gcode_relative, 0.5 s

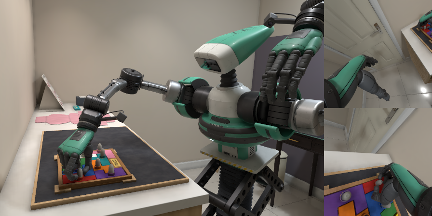R 668 -65 35, -1 0 -100, 87 49 0, 12, tips 18 27 107, 18 64 108, 6 44 64, -10 42 58, -22 41 52. L 402 348 308, 0 0 -100, -100 0 0, 96, tips 15 12 123, 21 -106 124, 4 -106 125, -13 -107 122, -28 -104 102. Base. Camera 902 573 348, -63 -76 -16, -77 63 4

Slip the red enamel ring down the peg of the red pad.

T1 G91 G1 X-59.1 Y29.6 Z80.8 A0.0 B0.0 C0.0 S41.2
T1 M100 (thumb) -3.7 -18.1 10.4
T1 M100 (index) -2.9 20.0 9.9
T1 M100 (middle) 0.0 -1.0 8.4
T1 M100 (ring) 0.1 -0.8 4.3
T1 M100 (little) 0.6 -3.0 4.5
